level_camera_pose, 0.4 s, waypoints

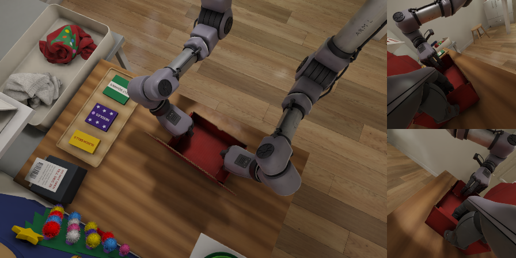R -64 849 305, 1 100 -2, 84 -2 -54, 5, tips 17 37 123, 21 57 125, 5 57 124, -12 43 55, -28 40 50. L 106 842 190, -6 100 4, 81 8 -58, 21, tips 15 -31 124, 22 -67 126, 5 -67 125, -11 -41 62, -27 -39 56. Base. Camera 890, -3 94 34, 100 3 0
R484712326501600498584498446005t500500500i500500500m500500500r500500500l500500500 L527710298494600504581508442021t500500500i500500500m500500500r500500500l500500500 B500500500

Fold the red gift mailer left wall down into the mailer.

R484714327503600498583497445000t501510496i500497499m500497499r500500501 L527711297482598512579522443004t501491498i500506499m500506498r500500499l500500499
